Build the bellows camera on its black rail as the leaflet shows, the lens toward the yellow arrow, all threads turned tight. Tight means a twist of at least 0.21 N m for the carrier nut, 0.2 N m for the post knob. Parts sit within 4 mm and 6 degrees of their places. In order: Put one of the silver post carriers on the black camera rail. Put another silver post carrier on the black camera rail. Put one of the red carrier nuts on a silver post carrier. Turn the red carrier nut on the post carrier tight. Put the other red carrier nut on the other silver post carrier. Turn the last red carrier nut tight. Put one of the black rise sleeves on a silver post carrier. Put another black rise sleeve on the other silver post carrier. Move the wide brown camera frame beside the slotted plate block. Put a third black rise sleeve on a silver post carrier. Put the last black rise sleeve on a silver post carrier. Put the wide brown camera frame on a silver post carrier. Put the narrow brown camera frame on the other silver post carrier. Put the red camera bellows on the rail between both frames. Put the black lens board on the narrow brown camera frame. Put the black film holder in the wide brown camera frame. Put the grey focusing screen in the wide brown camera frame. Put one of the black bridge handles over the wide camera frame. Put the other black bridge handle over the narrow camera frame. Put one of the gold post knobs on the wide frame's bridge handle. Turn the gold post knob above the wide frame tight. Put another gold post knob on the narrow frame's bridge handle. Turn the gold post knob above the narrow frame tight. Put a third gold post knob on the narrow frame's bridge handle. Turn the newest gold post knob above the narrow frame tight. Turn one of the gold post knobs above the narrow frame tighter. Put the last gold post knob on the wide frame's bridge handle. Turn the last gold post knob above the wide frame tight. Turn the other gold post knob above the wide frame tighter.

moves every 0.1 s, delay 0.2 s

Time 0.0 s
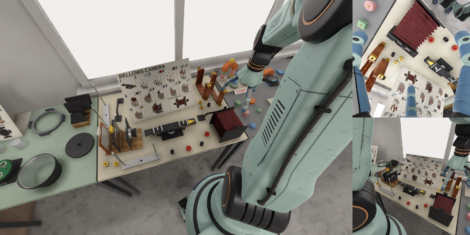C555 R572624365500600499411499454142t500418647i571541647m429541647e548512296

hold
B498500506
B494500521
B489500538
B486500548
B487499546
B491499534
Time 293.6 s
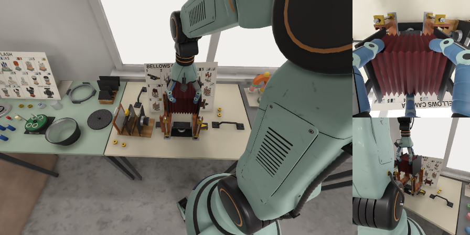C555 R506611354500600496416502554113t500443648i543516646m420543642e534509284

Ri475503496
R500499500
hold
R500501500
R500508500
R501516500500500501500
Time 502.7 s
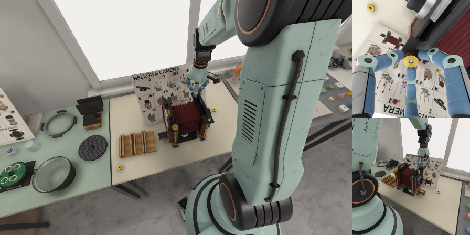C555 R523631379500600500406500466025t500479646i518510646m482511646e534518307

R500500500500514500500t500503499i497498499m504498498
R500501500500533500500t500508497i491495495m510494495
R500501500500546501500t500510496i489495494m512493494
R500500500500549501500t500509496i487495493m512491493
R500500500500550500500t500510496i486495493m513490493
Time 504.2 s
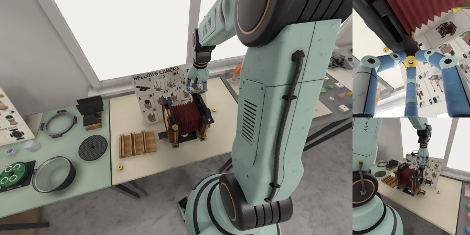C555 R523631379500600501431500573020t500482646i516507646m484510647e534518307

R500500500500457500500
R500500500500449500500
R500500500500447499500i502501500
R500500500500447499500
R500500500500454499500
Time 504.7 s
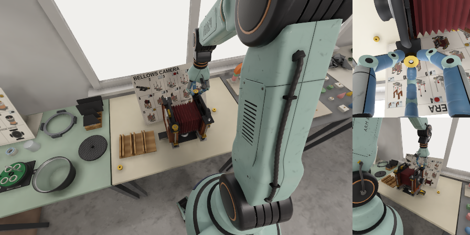C555 R523631379499600500405499530026t500479646i518509646m482512647e534518307

R500500500500474500500t500499500i501501500m499500500
hold
Rt500499501
Ri500501501
Rt500504500i496499500m504497500
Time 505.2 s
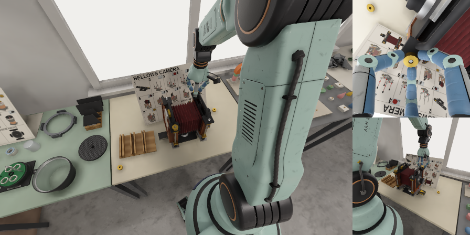C555 R523631379500600500406500467029t500478646i520510646m481512647e534518307

R500500500500497500500t500505500
R500500500500495500500t500505500i495498500m504497500
R500500500500498500500t500499500i496498500m500499500
R500500500500506500500t500501499i500499500m502499499
R500500500500524500500t500507497i494496497m508495496
R500500500500541500500t500511496i489494494m513492494
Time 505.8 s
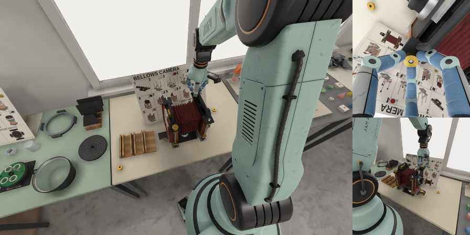C555 R523631379499600500407500464023t500481647i516509647m483510647e534518307

R500500500500549500500t500512495i488494493m513491493
R500500499500550501500t500512495i486493493m514491493
R500500499500550501500t500513494i485492491m515490491
R500500500500547501500i484492491m516490491
R499500500500529500500
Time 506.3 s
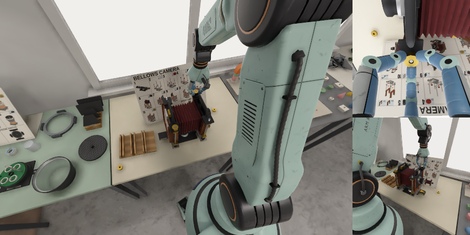C555 R523631379500600501409499542020t500482646i515509646m484509647e534518307

R500500500500510500500
Rt500511495i487493493m514491493
Ri486492492m514491492
Rt500508497i490495495m510493495
R499500500500503500500t500504499i495498498m505497498
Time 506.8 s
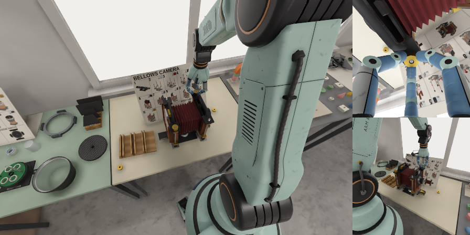C555 R524631379500600501430500571020t500483646i515509646m484509646e534518307

R499500500500506500500t500499500i500501500m499500500
R500500500500490500500t500498500i502501500m498501500
R500500500500466500500t500497500i503502500m497502500
R500500500500452500500
R500500500500447499500
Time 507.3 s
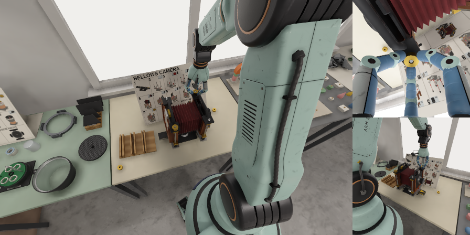C555 R523631379500600501423499564024t500480647i517510646m482510647e534518307

R500500500500447499500t500499500
R500500500500448499500t500499500
R500500500500463500500i501500500
R500500500500484500500
Rt500499500
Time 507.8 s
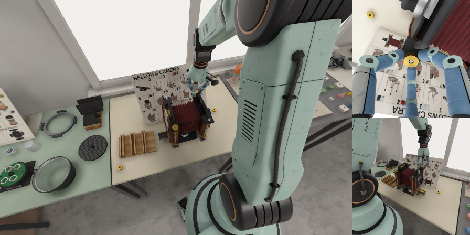C555 R523631379500600500403500474029t500478647i519511646m481512647e534518307

hold
hold
R500500500500497500500t500506500i496498500m505497500
R500500500500495500500
R500500500500499500500t500506500i496498500m505497500
R500500500500506500500t500501499i498499500m501499499
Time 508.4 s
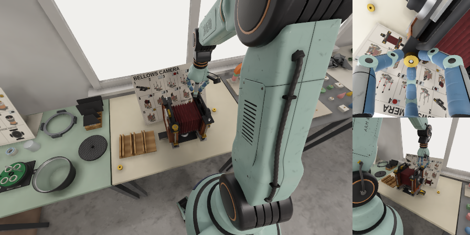C555 R523631379500600500406500465028t500478647i519511646m481511647e534518307

R500500500500524500500t500506497i494497497m507495496
R500500499500541500500t500511495i488493494m513492493
R500500500500548501500t500514493i483491490m517489490
R500500500500550501500
R500499500500551501500
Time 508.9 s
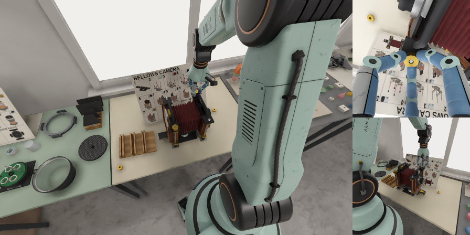C555 R523631379500600500400500506020t500483647i516509646m485510647e534518307

R500499500500547500500t500513494m515488491
R500499500500529500500i484492492
hold
hold
hold
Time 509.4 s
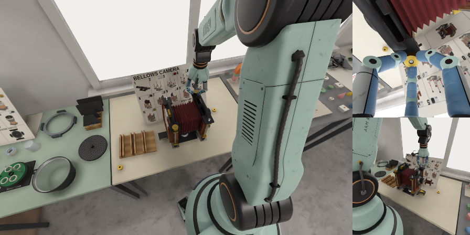C555 R523631379500600501429500571019t500483646i516509646m486510646e534518307

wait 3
Ri484492491m515487490
hold
hold
R500498500500505500500t500509497i490494495m510491495
Rt500502499i498499499m503498499
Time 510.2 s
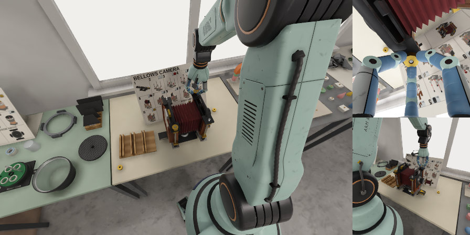C555 R523631379500600501430500571019t500483646i515509646m485510646e534518307

R500499500500483500500t500499500i501501500m499501500
R500499499500460500500t500497500i503502500m497502500
R500499499500450500500t500497499m497502499
R500500500500447499500
R500501500500447499500
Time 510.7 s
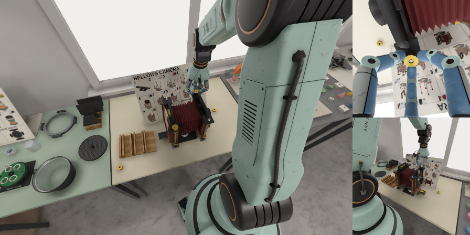C555 R523630379500600501410499543025t500480647i518511646m483511647e534518307

R500500500500451499500t500499500
R500500500500469500500i501500500m499500500
R500500500500489500500
hold
hold
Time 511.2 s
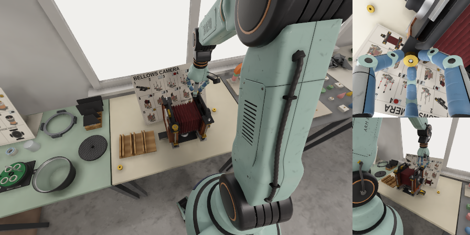C555 R523631379500600500405500468029t500478646i519511646m481512646e534518307

hold
hold
hold
R500501500
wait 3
R500500500500497500500t500504500i496498500m503497500
R500500500500495500500
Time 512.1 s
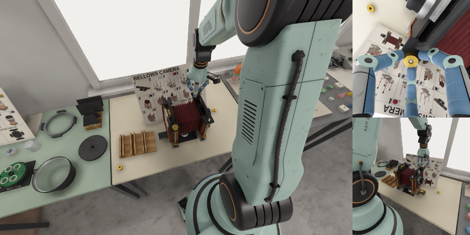C555 R523631379500600500405500468029t500478646i520511646m481512646e534518307

R500500500500498500500t500504500i496498500m503498500
R500500500500506500500t500499500i496498500m504498500
R500500500500524500500i496498500m500501500
R500500500500541501500t500505498i495497497m505497497
R500500500500548501500t500511496i488494493m511493494
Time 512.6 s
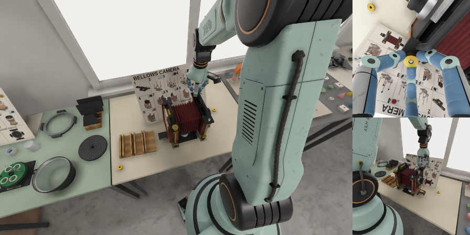C555 R523631379500600500404500472023t500480647i516509647m483510647e534518307

R500500501500549500500t500514494i483492490m516490491
R500499501500550500500t500512495
R500499501500547501500t500511495m515489491
R500499501500529501500
Ri483494491
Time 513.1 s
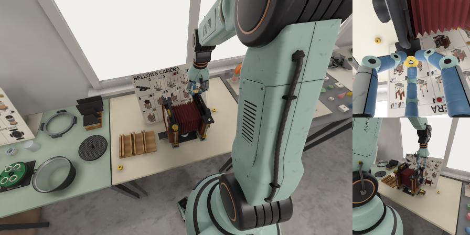C555 R523631379500600500414500551019t500483646i516507646m485511646e534518307

R500499500500501500500
hold
Rt500510495i485495492m513490492
R501499501500503500500t500504498i493497497m506496497
R501499501500506500500t500499500i501500500m500501500
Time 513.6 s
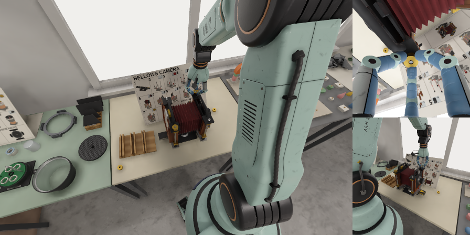C555 R523631379500600500430500572019t500483646i516507646m485510646e534518307

R500499500500490500500t500498500i502501500m498501500
R500500500500466500500t500497500i502502500m497501500
R500500500500451500500
R500500500500447499500
R500500500500448499500i501501500
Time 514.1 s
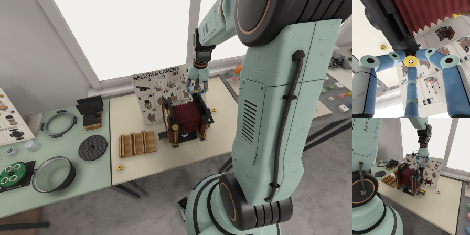C555 R523631379500600500418500557024t500480646i518508646m483512646e534518307

R500500500500448499500t500499500i501502500m499500500
R500500500500463500500i501502500
R500500500500485500500m499499500
Rt500499500i500501500
Ri500501500
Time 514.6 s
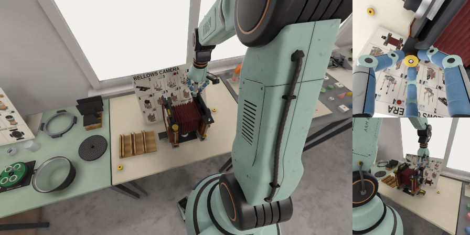C555 R523631379500600500405500468029t500478646i520510647m481512646e534518307

Rt500499501
R500500500500498500500t500504501i495498500m503498501
R500500500500495500500
Rt500506500i495497500m504497500
R500500500500501500500t500501500i495497500m505497500
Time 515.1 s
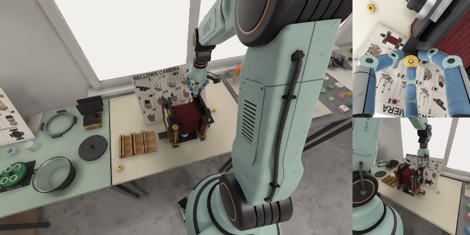C555 R523631379500600500406500465026t500479647i518510647m482511647e534518307

R500500500500514500500t500504498i496497498m505497498
R500501500500534501500t500509495i490494494m511494494
R500501500500546501500t500514493i484492490m516490490
R500500500500549500500t500514493i483492490
R500500500500550500500t500513494i483493491m515489491
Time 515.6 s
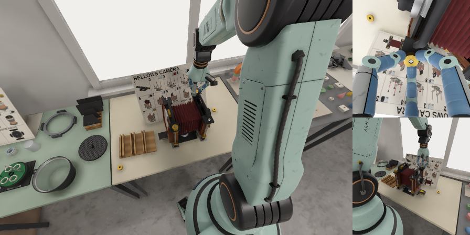C555 R523631379499600500400499497020t500482646i516508647m485510647e534518307

R500499500500550501500
R500499500500539501500i483494491
R500499500500519500500
hold
Ri482495491m514488491
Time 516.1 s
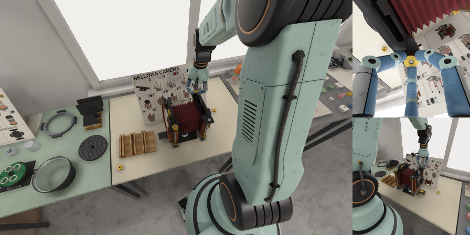C555 R523631379500600500430500571019t500482646i515507646m485510647e534518307

hold
hold
hold
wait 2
R500498500500504500500t500508497i488497495m510492494
Rt500502499i497499499m502498499
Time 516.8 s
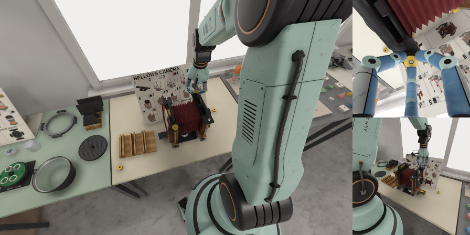C555 R523631379500600500430500571019t500482646i515508646m485510647e534518307

R500499500500484500500t500499500i501501500m499501500
R500499500500460500500t500497500i503502500m497502500
R500499500500449500500t500497500
R500500500500447499500
R500501500500447499500i502501500m498501500
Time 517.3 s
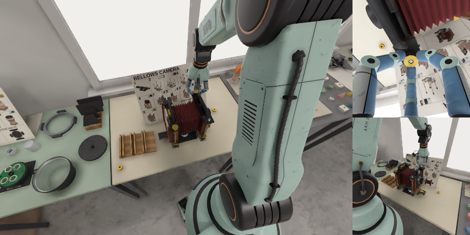C555 R523630379500600500410499543025t500479646i517509647m482511647e534518307

R500501500500451499500i502501500m499500500
R500500500500469500500
Rt500499500i501501500
hold
hold
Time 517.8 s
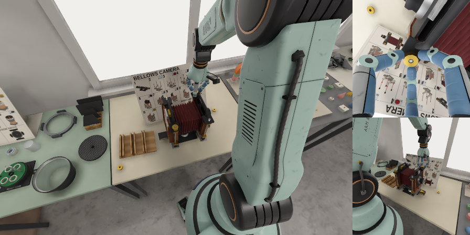C555 R523631379500600500405500468029t500478647i520511647m480512647e534518307

hold
hold
R500501500
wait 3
R500500500500497500500t500505500i496498500m505497500
R500500500500494500500
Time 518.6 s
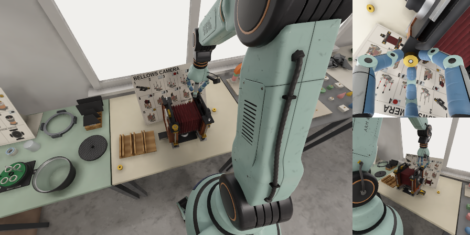C555 R523631379500600500405500468030t500477647i520511647m480512647e534518307

R500500500500498500500t500505500i496498500m505496500
R500500500500506500500t500500499i495498500m501499499
R500500500500524500500i495497500
R500500500500541500500t500505498i496498498m506496497
R500500500500548500500t500511496i491495494m513491494
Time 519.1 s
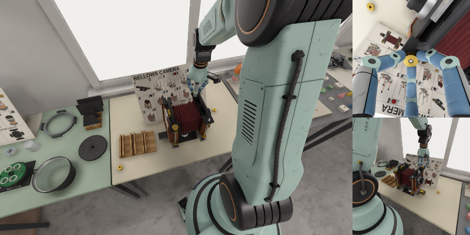C555 R523631379500600500404500472023t500480647i516509647m484510647e534518307

R500500500500549501500t500515494i484493490m518488490
R500500500500550501500i483493490
R500499500500547500500i483494491
R500499500500529500500m516487490
hold
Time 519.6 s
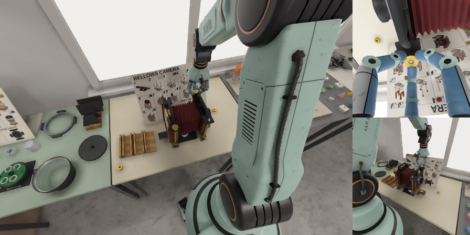C555 R523631379500600500419500558019t500483646i516507646m485510647e534518307

Rt500510496i485496493m514488492
R500499500500500500500t500508497i487497495m511489494
Ri487497494
hold
Ri489497495m511490494
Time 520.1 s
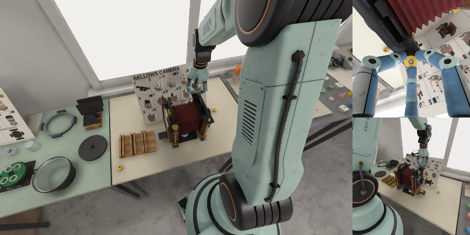C555 R523631379500600500430500571020t500482646i515508646m485510647e534518307

R500500500500503501500t500504499i495499498m505496498
R500500500500507501500t500499500i501500500m500501500
R500500500500491500500t500497500i502501500m498501500
R500500500500465499500t500496500i504502500m496502500
R500500500500451499500i503502500
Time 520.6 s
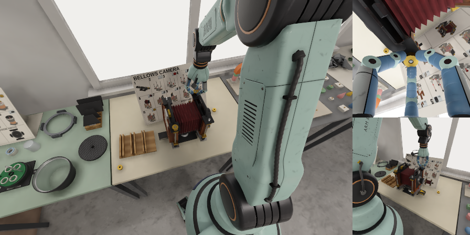C555 R523631379499600500433499575021t500481647i516508647m484511647e534518307

R500500500500448499500
R500500500500447500500i501502500
R500500500500447500500m499499499
R500500500500463499500
hold
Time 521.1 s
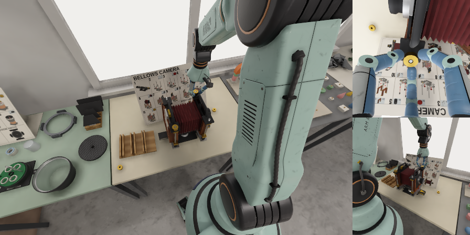C555 R523631379500600500400500500030t500477647i520510647m480513647e534518307

R500500500500497500500
hold
hold
hold
R500500500500497500500t500506500i495498500m504498500
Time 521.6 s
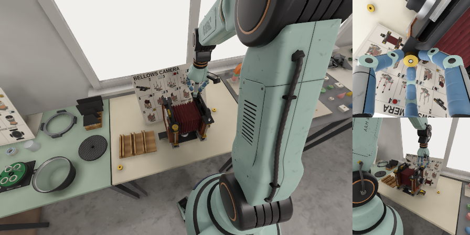C555 R523631379500600500406500467030t500477647i520511647m480512647e534518307

R500500500500495500500
R500500500500499500500t500506500i495497500m504498500
R500500500500506500500t500500499i495497500m504497500
R500501500500523500500t500504498i496497498m504498498
R500501500500541500500t500510496i490494495m510494495
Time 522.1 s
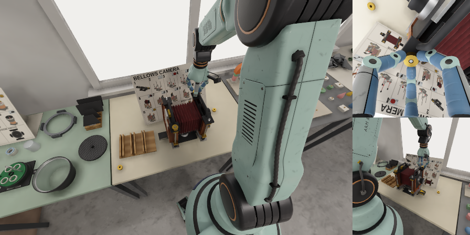C555 R523631379500600500406500465022t500482648i516510647m483510647e534518307

R500500500500549501500t500515493i484492490m515491491
R500500500500550501500t500515493i483491490m516490491
R499500500500550501500m515490491
R499499500500546500500t500513494
R500499500500529500500
